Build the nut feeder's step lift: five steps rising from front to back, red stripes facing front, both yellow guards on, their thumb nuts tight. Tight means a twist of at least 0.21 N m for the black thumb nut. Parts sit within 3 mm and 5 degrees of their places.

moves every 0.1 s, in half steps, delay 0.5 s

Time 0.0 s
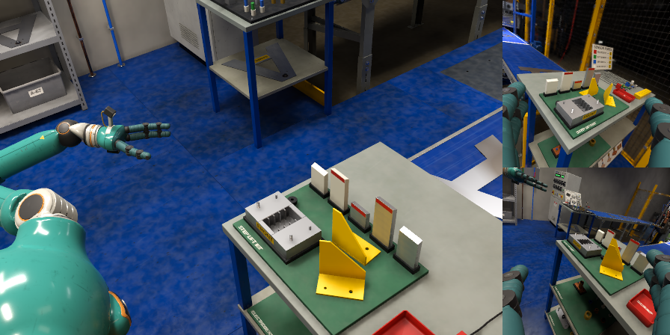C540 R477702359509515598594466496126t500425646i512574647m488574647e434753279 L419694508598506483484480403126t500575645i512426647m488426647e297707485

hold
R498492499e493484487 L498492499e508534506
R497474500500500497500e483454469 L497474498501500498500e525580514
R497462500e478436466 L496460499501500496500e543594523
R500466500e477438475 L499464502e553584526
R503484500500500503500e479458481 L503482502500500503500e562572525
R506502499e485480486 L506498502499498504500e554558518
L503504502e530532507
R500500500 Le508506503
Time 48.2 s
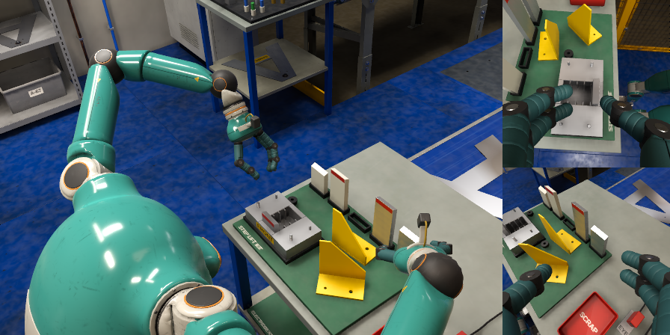C540 R556700413506564576600500492076t500453645i512547647m488546647e508663308 L487711495536577448418500443030t500524646i512477647m488477646e393656538

L495494514499494502500
L494494520499490504500
L493492524498486506500
L492490529497484508500
L489488534497480508500
L485488536496476509500e473494496
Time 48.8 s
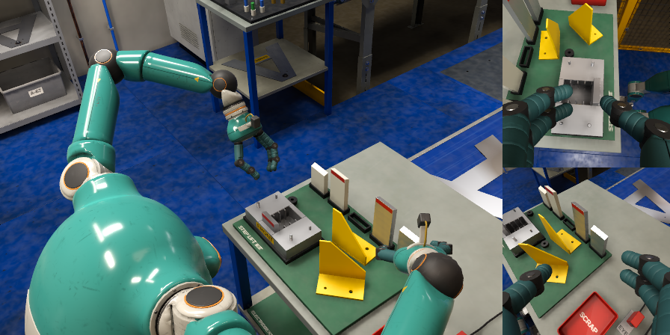C540 R556700413506564576600500492076t500453645i512547647m488546647e508663308 L487711496537577448419500442030t500524646i512477647m488477646e393656538

L483486539494474508500e473490494
L482482544493472510500
L480482547490470510500
L476484549489468512500
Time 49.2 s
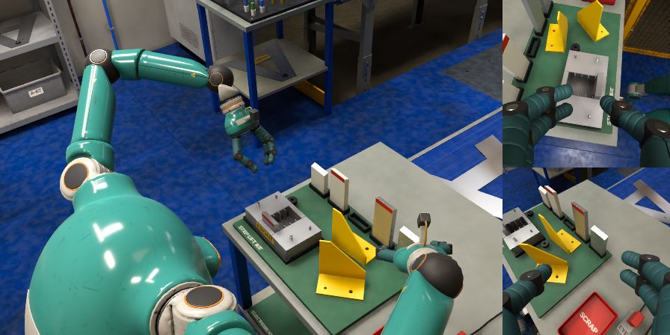C540 R556700413506564576600500492076t500453645i512547647m488546647e508663308 L486709501538578451425495434030t500524646i512477647m488477646e389656538

L472482551487466513500e462504496
L469482549483464510500e460506495
L469484549480462511500e461514497
L467486548477460513500e461520500
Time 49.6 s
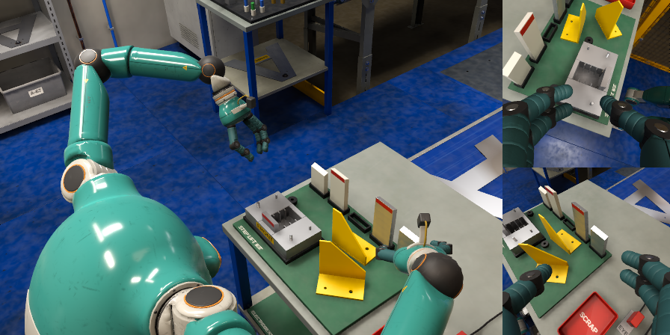C540 R556700413506564576600500492076t500453645i512547647m488546647e508663308 L482706510542579455439488421030t500524646i512477647m488477646e383655537

L467488545474460514500e463524501
L466492542472460512500
L467498538469462513500
L469500532465464515500e473538508
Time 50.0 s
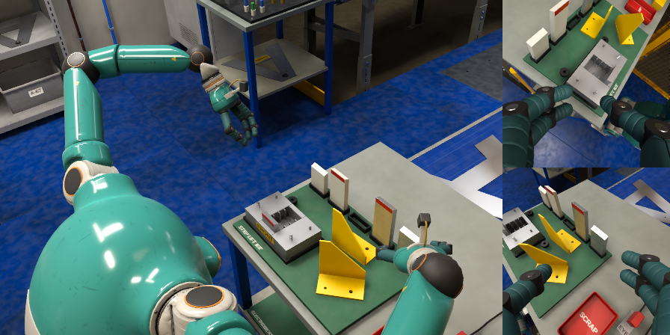C540 R557700413506564576600500492076t500453645i512547647m488546647e508663308 L476702521547578458463474411030t500524646i512477647m488477646e375656537

L474504528461464515500e480546508
L478508521455464516500e484558513
L482516516455470520500e491556513
L490516508455474520500e504552515
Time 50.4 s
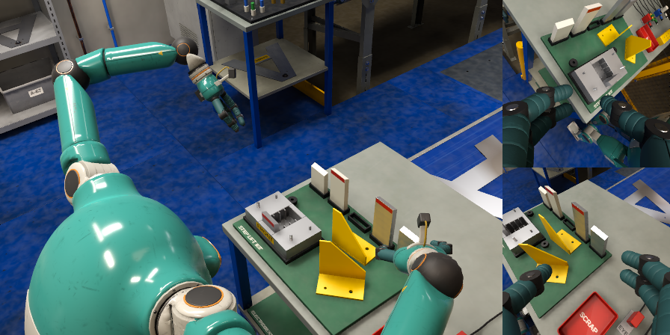C540 R556700413506564576600500492076t500453645i512547647m488546647e508662308 L469699531552574458494454411030t500524646i512477647m488477646e366662537

L496522502454476522500e509558516
L504522498455480523500e518556517
Re501506498 L513526495457484524500e529554518
L521528490459488528500e538556519
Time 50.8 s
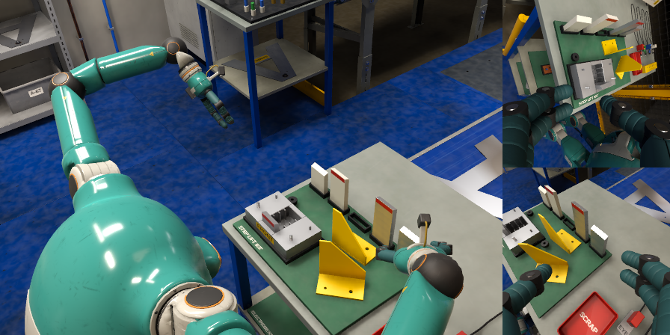C540 R556700413506565576600500492076t500453645i512547647m488546647e508663308 L463700537556567452522432430030t500524646i512477647m488477646e361673539

L529528486463490530500e550550519
L537536484466492532500
L544534482470494533500
L550532476474496535500
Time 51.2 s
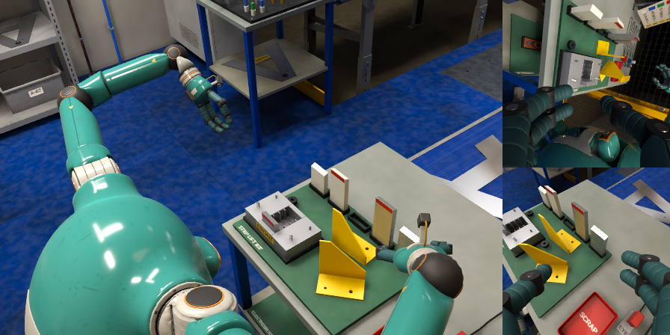C540 R557700413506565576600500492076t500453645i512547647m488546647e508663308 L462705537555558440544419462030t500524646i512477647m488477646e363685542

L555532470480498537500
L555528465484500538500
L556526461487502540500e583506506
L555522455493502542500e587494504
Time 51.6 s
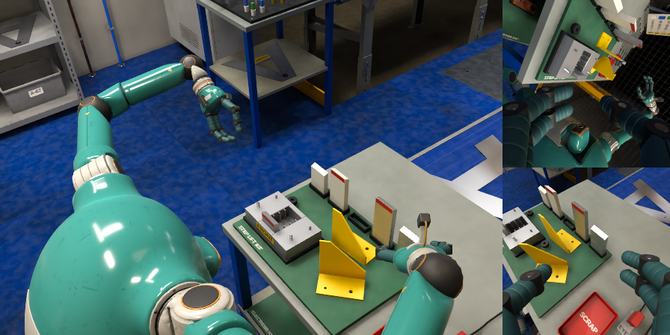C540 R556700413506565576600500492076t500453645i512547647m488546647e509663308 L468711534548550428564424490030t500524646i512477647m488477646e373696546

L553518454500502543500e586488498
L550514455505502542500e587482494
L549510453509502540500e586474491
L543508454513502541500e584468487
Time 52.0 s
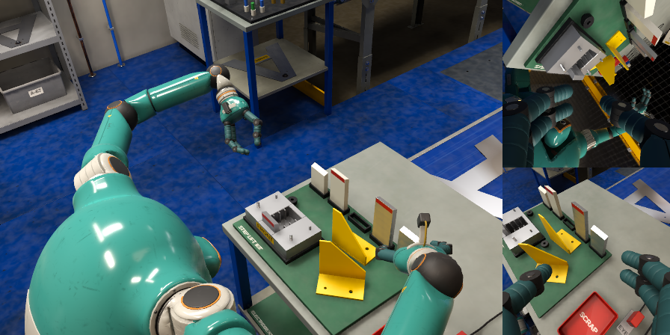C540 R556700413506565576600500492076t500453645i512547647m488546647e509663308 L479718528534549420583444502030t500524646i512477647m488477646e390702548

L540506459517500538500e579464484
L540500467522496535500e572458479
L538500473526494532500e569456474
L537498482531492529500e562452472
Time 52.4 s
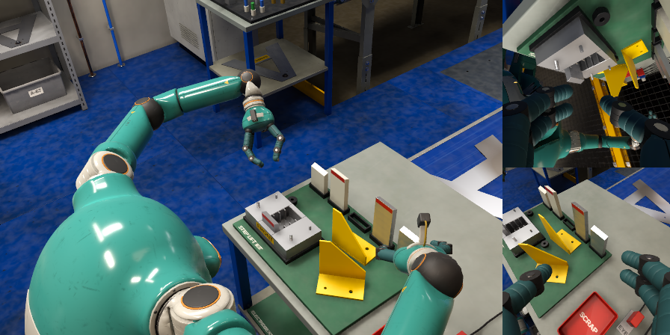C540 R556700413506565576600500492076t500453645i512547647m488546647e509663308 L490722518515555418597474500030t500524646i512477647m488477646e409700548

L538498490535488524500e555450472
L539494500535484519500e546450471
L539488510537482513500e542448470
L539486517538480509500e537450470
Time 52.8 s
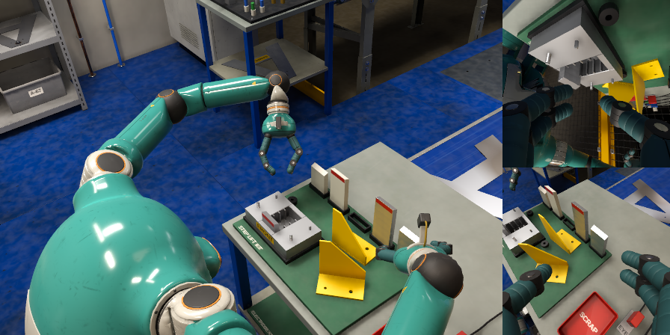C540 R556700413506565576600500492076t500453645i512547647m488546647e509663308 L499724509497567426600504499030t500524646i512477647m488477646e427692544

L539486521537480506500e533450469
L538480526535480502500e525452471
L536478529533480498500e520460475
L533474530532480495500e516462477
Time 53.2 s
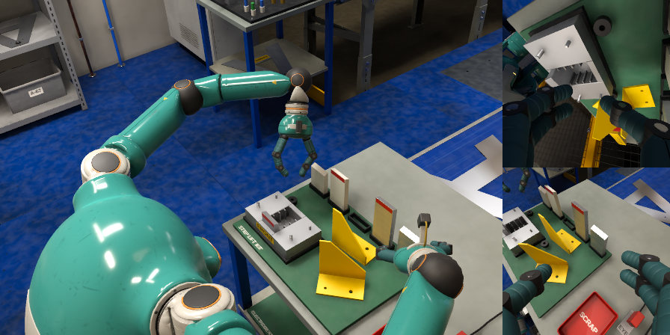C540 R557700413506565576600500492076t500453645i512547647m488546647e509663308 L507723507488582444597522511030t500524646i512477647m488477646e440682538

L529474529529482496500e513466477
L524472529525484495500e512468479
L522474525522488496500e509472480
L520476521519490496500e508478481
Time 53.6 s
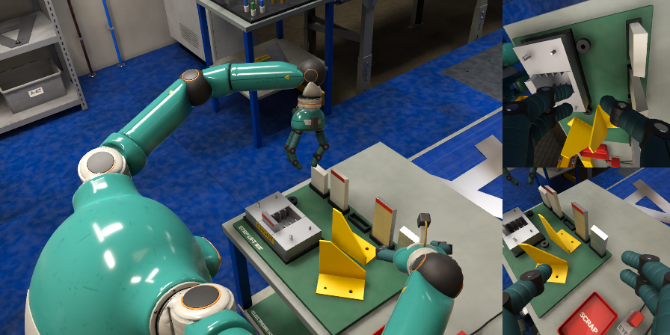C540 R557700413506565576600500492076t500453645i512547647m488546647e509663308 L516720512490594466593521531030t500524646i512477647m488477646e447671531

L515480517515490496500e503484488
L511482512511492495500e501484491
L506490509508496498500
L502496504
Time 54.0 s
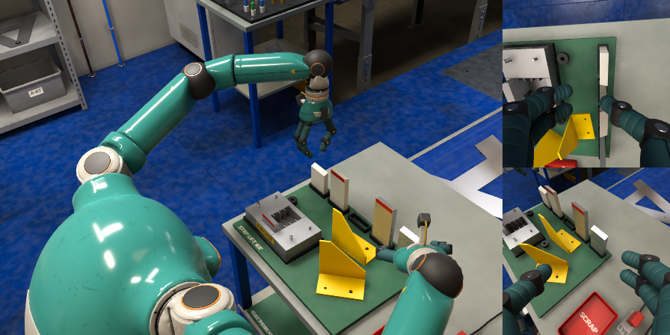C540 R556700413506565576600500492076t500453645i512547647m488546647e509663308 L522715519496599487587510547030t500524646i512477647m488477646e450664526

L502498501501500498500
hold
hold
hold
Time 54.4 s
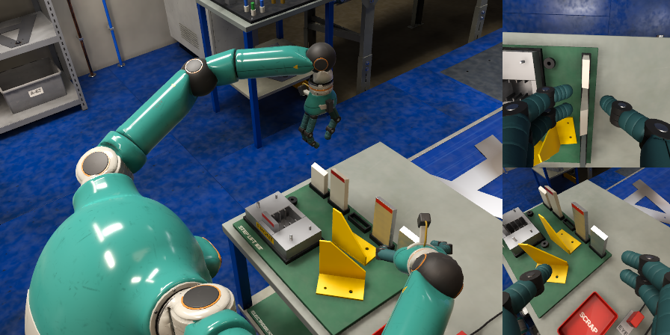C540 R556700413506564576600500492076t500453645i512547647m488546647e509663308 L526710523500600498584501554030t500524646i512477647m488477646e451659523

L498518499t500499500i500501500
L497538498t500493498i500505499m500505499
L497548498t500497500i500503500m500502500
L497550498499498502500t500493498i500505499m500505499
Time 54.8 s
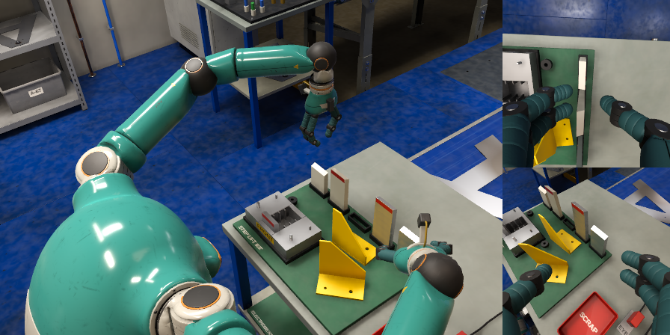C540 R556700413506565576600500492076t500453645i512547647m488546647e509663308 L526709523500600500584500555030t500524646i512477647m488477646e452659523

L495552497t500501500i500499500m500499500
L495552497t500502501i500499501m500500501
L497550498m500499501
L497550498
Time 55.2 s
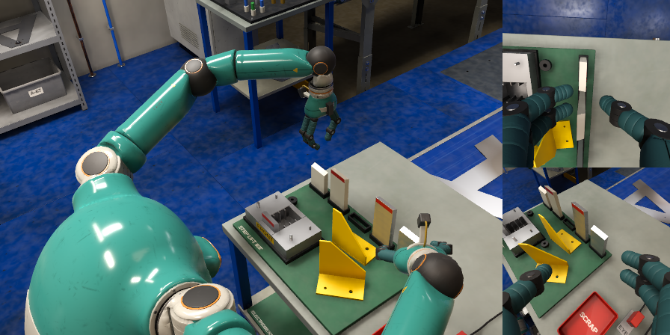C540 R556700413506564576600500492076t500453645i512547647m488546647e509663308 L526713523500600500584500555027t500522645i512478646m488478646e451660524

L498542496
L498534499
L500530500
L500526500
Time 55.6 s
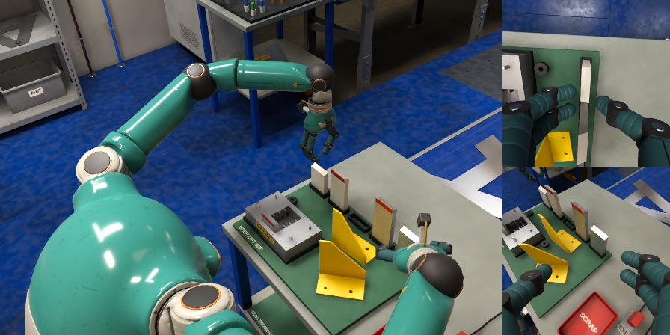C540 R556700413506565576600500492076t500453645i512547647m488546647e509663308 L525725523499600500583501556022t500520645i512480646m488480646e451665526

L500516500
hold
hold
hold
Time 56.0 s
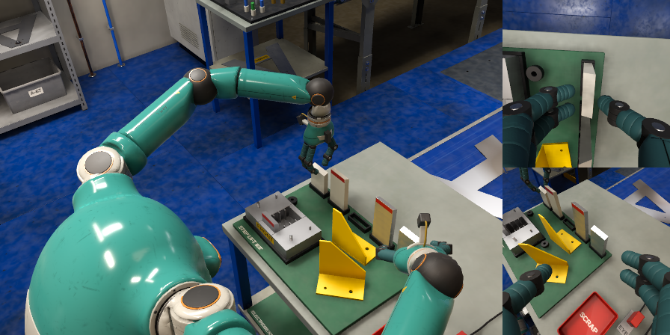C540 R556700413506565576600500492076t500453645i512547647m488546647e509663308 L525734522499600500583501556024t500521646i512480647m488480647e451669528

hold
hold
L500498500
hold
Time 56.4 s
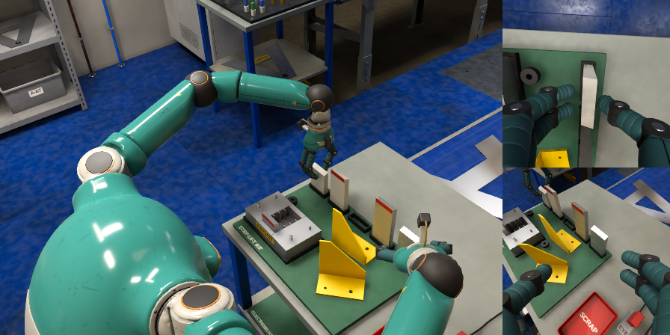C540 R556700413506564576600500492076t500453645i512547647m488546647e509663308 L525738522499600500583501556024t500521646i512480647m488480647e451671528

hold
hold
L502500501499500502500
L502502504
L503502502
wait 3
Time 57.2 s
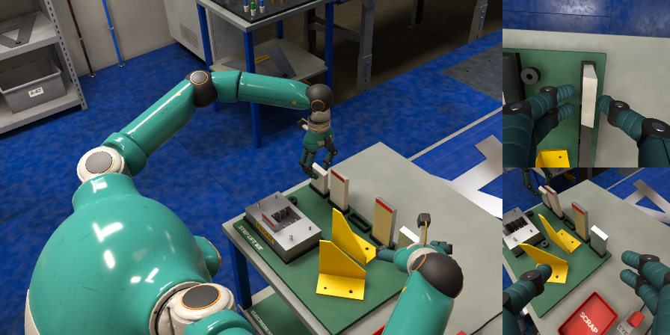C540 R556700413506565576600500492076t500453645i512547647m488546647e509663308 L525737522499600500583501556024t500521646i512480647m488480647e451671528

Lt500495500i500506500m500505500
hold
Lt500494500i500506500m500505500
Lt500495500i500507500m500505500
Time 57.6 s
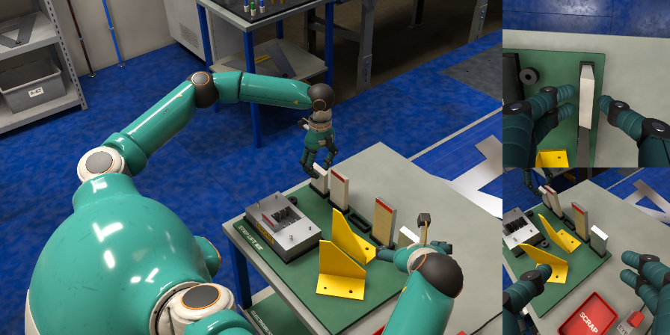C540 R556700413506565576600500492076t500453645i512547647m488546647e509663308 L525737523499600499583502556024t500521646i512480647m488480647e451671528

Lt500495500i500506500m500505500
Lt500499500i500502499m500506500
Lt500493497i500507497m500505498
Lt500481491i500515493m500513494
Lt500471483i500523489m500520489
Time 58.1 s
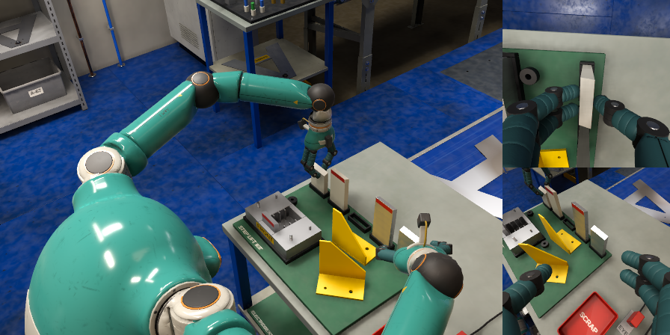C540 R556700413506565576600500492076t500453645i512547647m488546647e509663308 L525738523499600499583502556013t500516646i512485647m488485647e451671528

Lt500469481i500525487m500523488
L500490500t500470482
L500472500
L502458501500504500500
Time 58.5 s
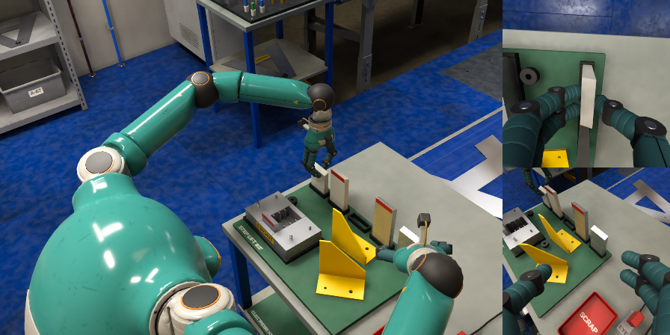C540 R556700413506565576600500492076t500453645i512547647m488546647e509663308 L525737523499600499583502556010t500515646i512488647m488488647e451671528

L500456500500514500500
L495462494500526500500
L489466485500538500500
L486474478502548501500
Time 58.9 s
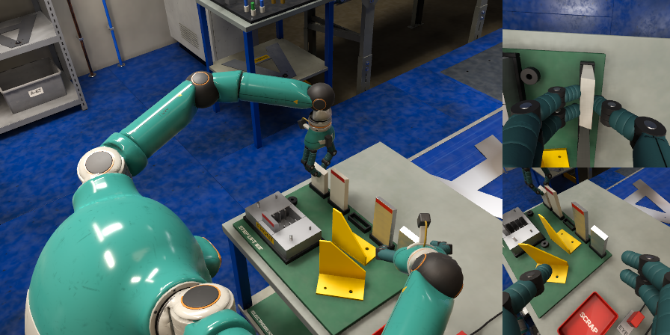C540 R556700413506565576600500492076t500453645i512547647m488546647e509663308 L525736523498600499583502556007t500513645i512488647m488488646e451671528

L483484479501556503500
L483490479499564502500
L484492477499572502500
L483492476500576500500e488490507
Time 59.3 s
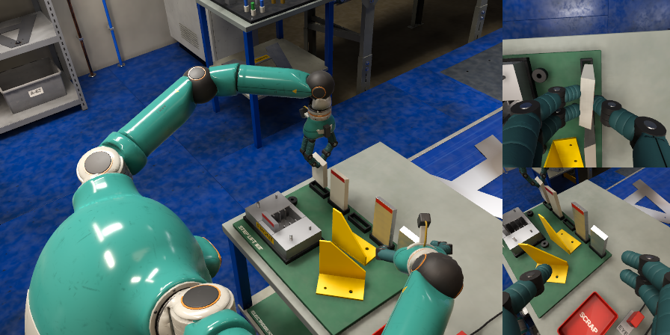C540 R557700413506564576600500492076t500453645i512547647m488546647e509663308 L524727522499600499590502543007t500513645i512488647m488488646e451667527

L481494475502576501500
L480492472501576503500
L479494471499576502500
L479494471500576500500
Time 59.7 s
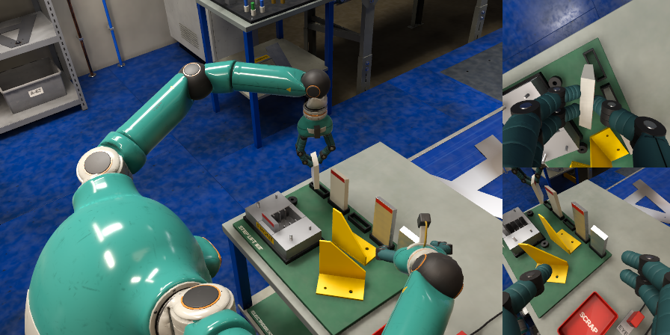C540 R557700413506564576600500492076t500453645i512547647m488546647e509663308 L521724517498600500600502500007t500513645i512488647m488488646e448665529

L479494471502578501500
L480494472502578501500
L480494472499576502500
L479494471499576502500
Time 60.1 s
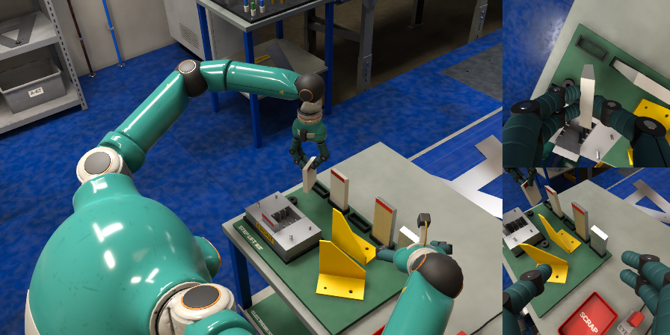C540 R556700413506564576600500492076t500453645i512547647m488546647e509663308 L517722511498600501583503445007t500513645i512488647m488488646e446664530

L478494473502576501500e489494505
L477494470502576501500e491492503
L477494470500576500500
L475494469500576500500
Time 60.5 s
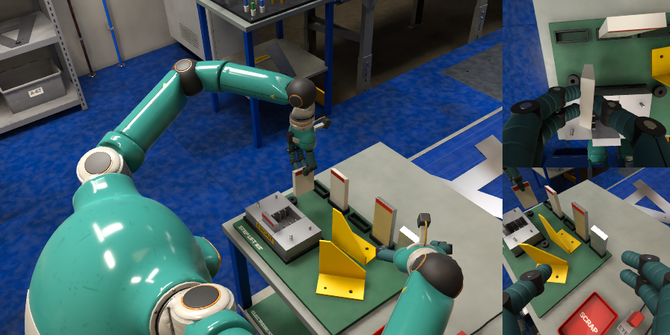C540 R556700413506564576600500492076t500453645i512547647m488546647e509663308 L512721505499600503539503408007t500513645i512488647m488488646e444664532

L475494466500574500500
L473492465502572501500
L472494464502568501500
L472498466500556500500
